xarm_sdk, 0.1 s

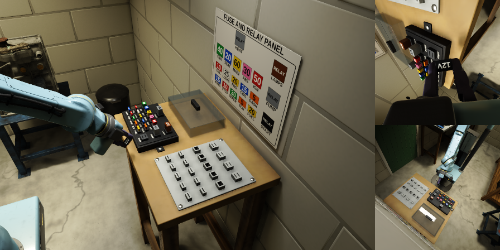R 513 102 937, 61 17 -77, -74 -23 -64, 21. Base. Camera 425 -567 1509, 31 71 -63, 92 -40 0
arm.set_servo_cartesian([513.2, 101.8, 937.1, -140.6, -0.9, -73.5])
arm.set_gripper_position(253)
base.move(0.0, 0.0, 0.0)

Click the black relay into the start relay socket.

arm.set_servo_cartesian([519.4, 113.9, 941.3, -144.1, -13.8, -60.0])
arm.set_gripper_position(0)
